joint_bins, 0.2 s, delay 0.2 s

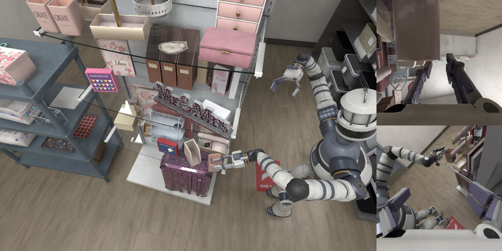R joints 154 84 91 109 139 81 6, 329 -250 1132, 37 74 -56, 67 -63 -39, 120. L joints 127 19 55 95 31 72 -65, 638 140 905, 91 23 -34, -24 97 0, 32. Torso joints 402. Camera 712 656 1972, 10 -57 -81, -98 -17 0

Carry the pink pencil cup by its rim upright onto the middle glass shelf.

128 128 128 128 128 128 128 255 127 127 128 127 128 127 128 67 128
